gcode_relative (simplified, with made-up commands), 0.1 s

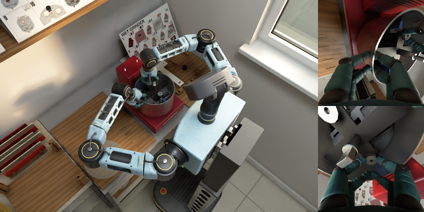R 473 -139 220, 13 -13 -98, 71 70 0, 21, tips 18 -18 131, 19 19 131, -19 7 128, -19 -7 128. L 421 -11 212, -4 -46 -88, -8 -88 47, 0, tips 19 8 131, 19 -6 130, -19 -7 130, -19 7 130. Base. Camera -90 482 1311, 32 -41 -85, -78 -63 1

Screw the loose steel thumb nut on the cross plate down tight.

T1 G91 G1 X0.0 Y0.0 Z0.0 A0.2 B0.1 C-0.2 S28.2
T1 M100 (thumb) -0.2 -2.2 0.1
T1 M100 (index) 0.0 2.4 -0.3
T1 M100 (middle) 0.0 4.1 0.5
T1 M100 (ring) 0.0 -4.7 0.5
